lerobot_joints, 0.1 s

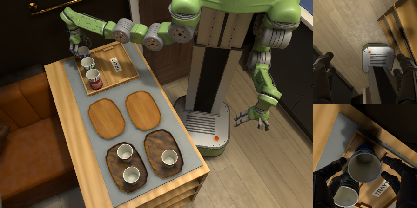R joints 99 52 24 24 137 124 -120, -19 -802 910, 0 0 -100, -92 38 0, 74, tips 19 -45 147, 18 45 147, -18 45 147, -18 -45 147. L joints -1 -62 91 87 112 157 -157, 336 193 897, 0 0 -100, 0 -100 0, 126, tips 18 74 147, 18 -74 147, -18 -74 147, -18 74 147. Torso joints 669. Base. Camera 978 -161 2048, -51 -10 -85, -16 99 -2
{"right_j1.pos": 99.4, "right_j2.pos": 52.0, "right_j3.pos": 23.8, "right_j4.pos": 24.2, "right_j5.pos": 136.7, "right_j6.pos": 124.5, "right_j7.pos": -120.3, "right_grip.pos": 59, "right_thumb_x.pos": 18.5, "right_thumb_y.pos": -45.4, "right_thumb_z.pos": 146.8, "right_index_x.pos": 18.4, "right_index_y.pos": 44.8, "right_index_z.pos": 146.8, "right_middle_x.pos": -18.4, "right_middle_y.pos": 44.7, "right_middle_z.pos": 146.9, "right_ring_x.pos": -18.4, "right_ring_y.pos": -44.7, "right_ring_z.pos": 146.9, "left_j1.pos": -0.6, "left_j2.pos": -61.7, "left_j3.pos": 91.0, "left_j4.pos": 86.7, "left_j5.pos": 112.5, "left_j6.pos": 156.8, "left_j7.pos": -157.0, "left_grip.pos": 100, "left_thumb_x.pos": 18.4, "left_thumb_y.pos": 74.0, "left_thumb_z.pos": 146.6, "left_index_x.pos": 18.4, "left_index_y.pos": -74.1, "left_index_z.pos": 146.5, "left_middle_x.pos": -18.4, "left_middle_y.pos": -74.1, "left_middle_z.pos": 146.5, "left_ring_x.pos": -18.4, "left_ring_y.pos": 74.1, "left_ring_z.pos": 146.5, "t1.pos": 668.5, "forward.pos": 0.0, "left.pos": 0.0, "turn_left.pos": 0.0}

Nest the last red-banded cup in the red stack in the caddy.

{"right_j1.pos": 99.4, "right_j2.pos": 52.0, "right_j3.pos": 23.9, "right_j4.pos": 24.2, "right_j5.pos": 136.6, "right_j6.pos": 124.5, "right_j7.pos": -120.4, "right_grip.pos": 61, "right_thumb_x.pos": 18.5, "right_thumb_y.pos": -46.1, "right_thumb_z.pos": 146.7, "right_index_x.pos": 18.4, "right_index_y.pos": 46.2, "right_index_z.pos": 146.7, "right_middle_x.pos": -18.4, "right_middle_y.pos": 46.0, "right_middle_z.pos": 146.8, "right_ring_x.pos": -18.4, "right_ring_y.pos": -46.9, "right_ring_z.pos": 146.8, "left_j1.pos": -0.6, "left_j2.pos": -61.7, "left_j3.pos": 91.1, "left_j4.pos": 86.7, "left_j5.pos": 112.5, "left_j6.pos": 156.8, "left_j7.pos": -157.0, "left_grip.pos": 100, "left_thumb_x.pos": 18.4, "left_thumb_y.pos": 74.0, "left_thumb_z.pos": 146.6, "left_index_x.pos": 18.4, "left_index_y.pos": -74.1, "left_index_z.pos": 146.5, "left_middle_x.pos": -18.4, "left_middle_y.pos": -74.1, "left_middle_z.pos": 146.5, "left_ring_x.pos": -18.4, "left_ring_y.pos": 74.1, "left_ring_z.pos": 146.5, "t1.pos": 668.5, "forward.pos": 0.1, "left.pos": 0.1, "turn_left.pos": 0.0}
